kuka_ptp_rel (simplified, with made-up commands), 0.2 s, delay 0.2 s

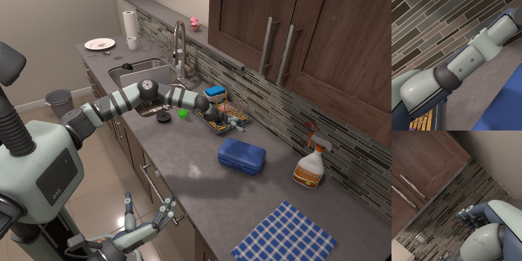R joints 140 61 38 117 -26 -10 23, 487 -97 420, -14 98 15, 99 14 0, 81, tips 13 -10 103, 18 89 104, 3 90 105, -11 90 102. L joints 111 47 47 60 44 14 -13, 659 519 123, 32 -1 -95, -52 -84 -17, 73, tips 103 -5 33, 18 -93 103, 3 -89 105, -10 -81 102. Torso joints 790. Camera 656 -388 899, -16 74 -65, 98 22 1

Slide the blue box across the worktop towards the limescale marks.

R: PTP_REL {A1 0.09, A2 0.05, A3 -0.01, A4 0.11, A5 0.06, A6 0.05, A7 -0.03}
L: PTP_REL {A1 -4.71, A2 -5.53, A3 0.85, A4 -10.65, A5 -1.21, A6 -4.61, A7 0.89}
L: GRIP(74.8)
